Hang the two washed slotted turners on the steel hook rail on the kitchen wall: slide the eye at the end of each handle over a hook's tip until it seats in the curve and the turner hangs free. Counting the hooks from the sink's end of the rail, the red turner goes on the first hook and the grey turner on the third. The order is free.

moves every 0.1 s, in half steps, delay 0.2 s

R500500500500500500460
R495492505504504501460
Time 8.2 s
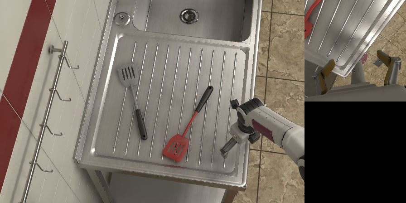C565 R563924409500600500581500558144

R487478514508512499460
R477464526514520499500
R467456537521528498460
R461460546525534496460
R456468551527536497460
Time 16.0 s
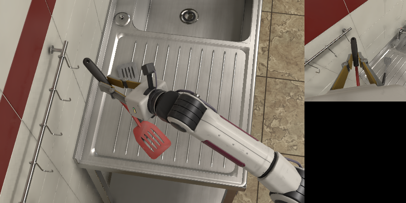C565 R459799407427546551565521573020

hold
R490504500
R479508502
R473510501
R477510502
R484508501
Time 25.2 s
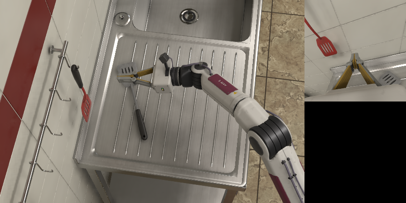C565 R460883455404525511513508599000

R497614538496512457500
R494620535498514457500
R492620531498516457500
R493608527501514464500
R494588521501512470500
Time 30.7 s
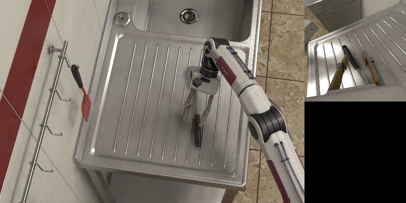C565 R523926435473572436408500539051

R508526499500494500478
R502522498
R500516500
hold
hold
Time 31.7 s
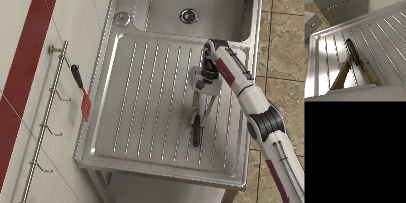C565 R526931435478573435405500532025

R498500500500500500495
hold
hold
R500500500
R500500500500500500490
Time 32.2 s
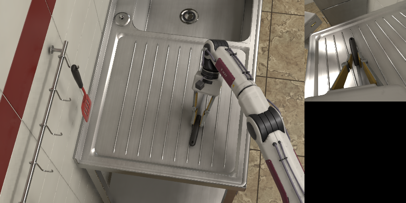C565 R526931435478573435405500532021

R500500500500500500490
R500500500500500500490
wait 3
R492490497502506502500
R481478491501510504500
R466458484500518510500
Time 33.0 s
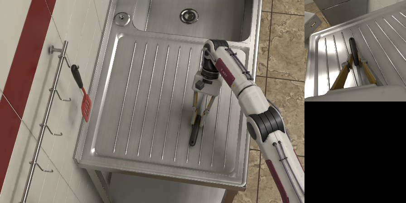C565 R526931435478573435405500532020

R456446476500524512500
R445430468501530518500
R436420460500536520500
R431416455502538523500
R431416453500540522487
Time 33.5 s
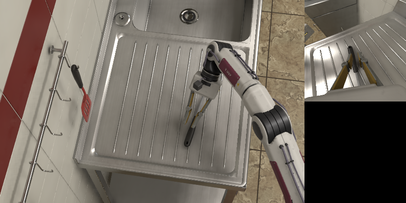C565 R517921430462570440412492547020

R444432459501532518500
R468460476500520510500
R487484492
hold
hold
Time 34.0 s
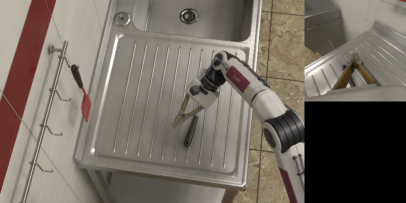C565 R506907422441564452427481565000

R510512510499492496540
R520524522499486492540
R534538537498476487540
R543546542499470484540
R549552545497466481535
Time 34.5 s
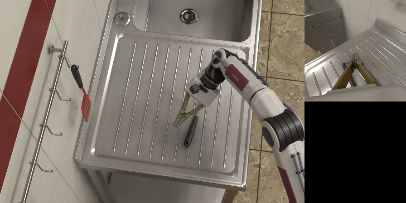C565 R508909424445566449423483562002

R551552544499468482500
R550550540499470482500
R547544533501474484500
R538538523500478488500
R530528516500484490500
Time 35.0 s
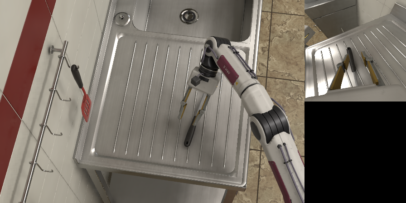C565 R518920434467571438409495542046

R519518509499490494500
R511510504
R504504501
hold
hold
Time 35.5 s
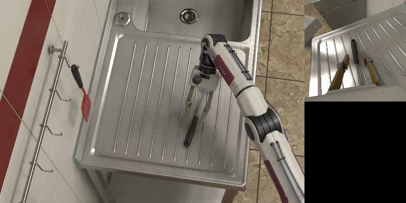C565 R523924436477573436406500534046

R497514493
R496528487500502500500
R495536483
R497532485
R496524489
R497516491
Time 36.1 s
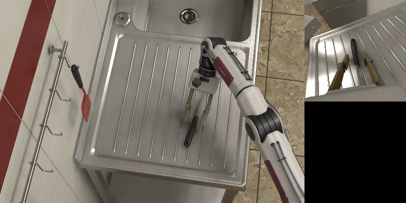C565 R523928435477573435406500534046

hold
hold
hold
R500502500500500500490
R500502500500500500490
